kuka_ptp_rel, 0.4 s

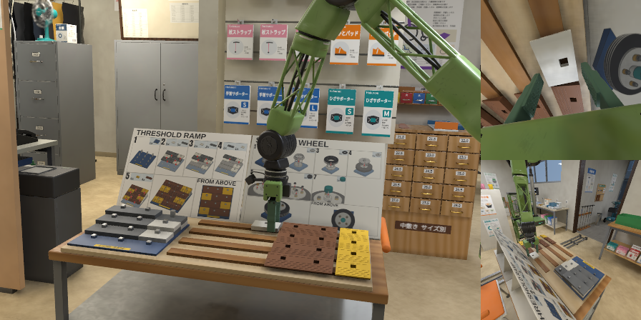R joints 20 43 119 0 18 -21, 712 -236 31, 0 0 -100, 1 -100 0, 70. Torso joints 586. Base. Camera 491 1097 478, 23 -95 -19, -97 -24 3

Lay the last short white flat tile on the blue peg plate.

GRIP(16.7)
